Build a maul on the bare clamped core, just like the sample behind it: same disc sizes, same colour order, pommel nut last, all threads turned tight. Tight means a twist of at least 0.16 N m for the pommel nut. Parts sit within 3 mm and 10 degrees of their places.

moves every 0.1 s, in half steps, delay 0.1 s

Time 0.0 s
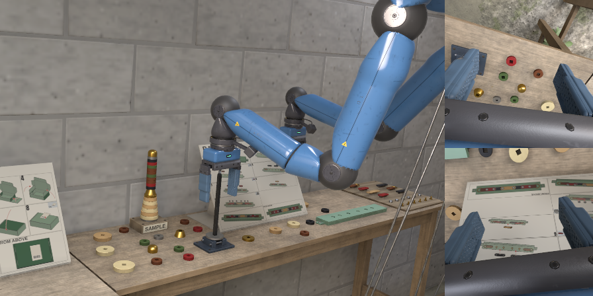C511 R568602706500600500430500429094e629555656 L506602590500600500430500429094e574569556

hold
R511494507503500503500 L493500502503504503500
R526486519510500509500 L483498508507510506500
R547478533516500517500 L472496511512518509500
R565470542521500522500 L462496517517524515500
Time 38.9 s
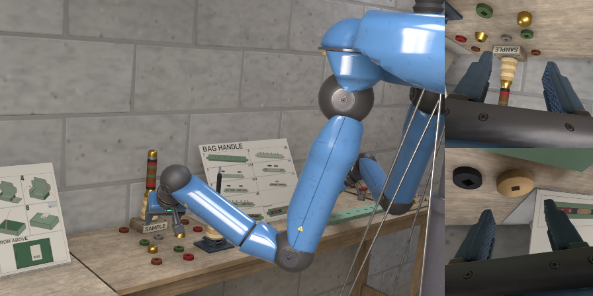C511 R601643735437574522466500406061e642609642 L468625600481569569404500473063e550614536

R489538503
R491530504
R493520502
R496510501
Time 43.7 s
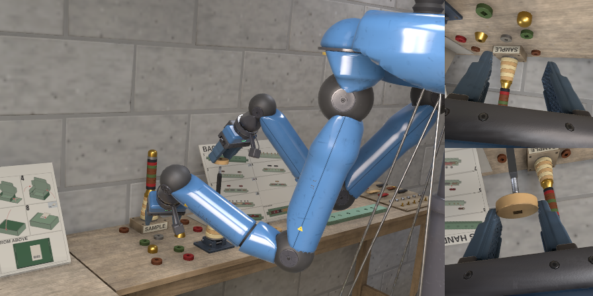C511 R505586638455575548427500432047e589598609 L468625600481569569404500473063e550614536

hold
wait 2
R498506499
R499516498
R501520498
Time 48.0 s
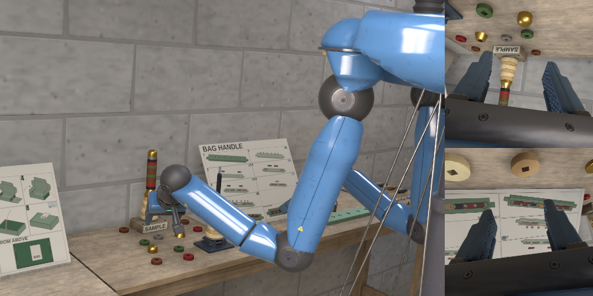C511 R566634681437570533453499412060e649615600 L468625600481569569404500473063e550614536

R558530571502490501500
R534536550500494500500
R513536530500498500500
R501522513
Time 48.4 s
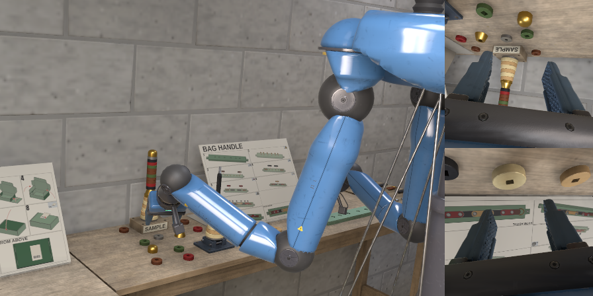C511 R576641694434569530458499409060e645616604 L468625600481569569404500473063e550614536

hold
R501500498
hold
R500502500
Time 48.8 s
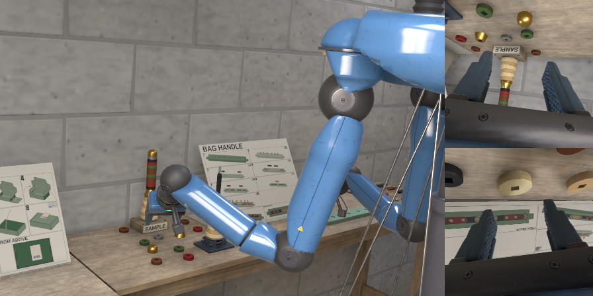C511 R576643695434569530458500409060e644616605 L468625600481569569404500473063e550614536

R495518503
R488534505
R488534505
R491528504
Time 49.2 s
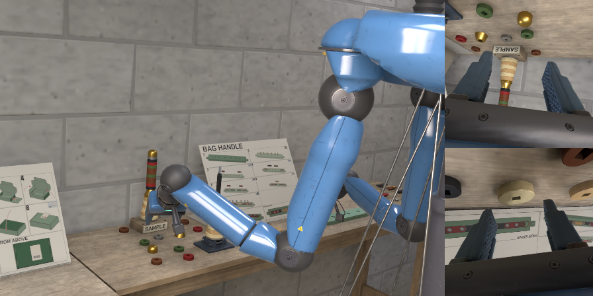C511 R574648696435570530458500409060e644616605 L468625600481569569404500473063e550614536

R493520502
R495512503
hold
hold
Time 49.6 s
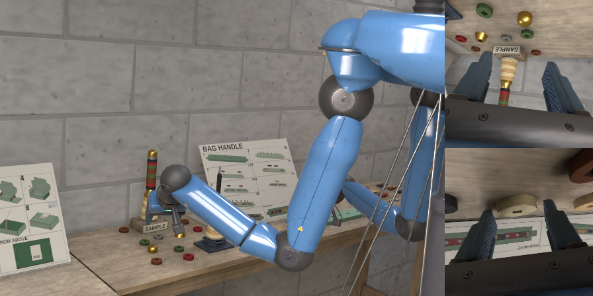C511 R573652697435569530458500409060e644616606 L468625600481569569404500473063e550614536

R500500500500500500479
hold
hold
hold
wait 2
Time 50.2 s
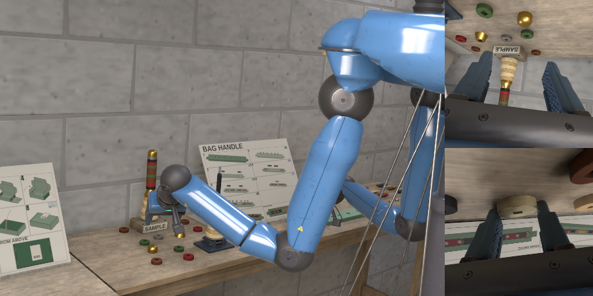C511 R573652697435569530458500409044e644616606 L468625600481569569404500473063e550614536

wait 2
R496478493
R488454484500502500500
R471438470500506500500
R458432456500508500500
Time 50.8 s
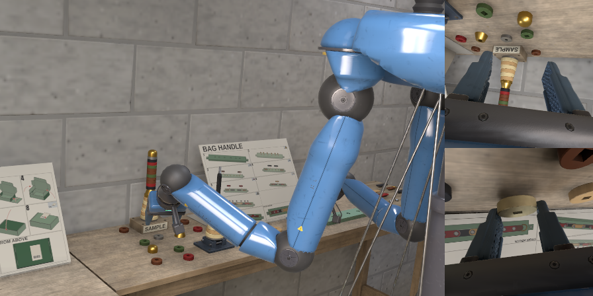C511 R571647695435570530457500409044e644616606 L468625600481569569404500473063e550614536

R450432447500508500500
R446434444499508502500
R446436446499508502500
R446438446500508500500
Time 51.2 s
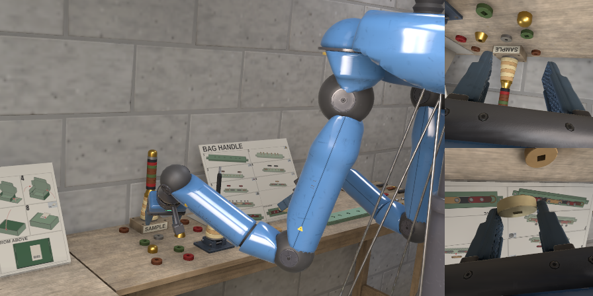C511 R561632684437569535452500413044e646616604 L468625600481569569404500473063e550614536

R445436444500508500500
R445438444500508500500
R444438446499508502500
R445438444499510502500
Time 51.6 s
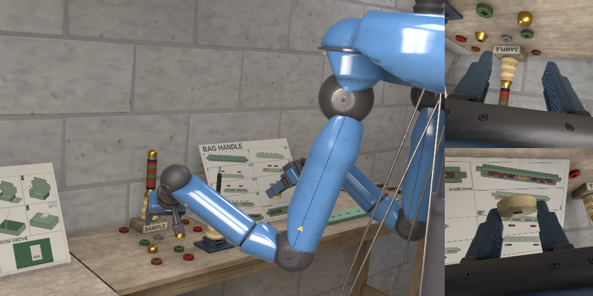C511 R549618672440569539446500416044e642616608 L468625600481569569404500473063e550614536

R445438444500510500500
R445438444500508500500
R445440444498508499500
R442442445498508499500
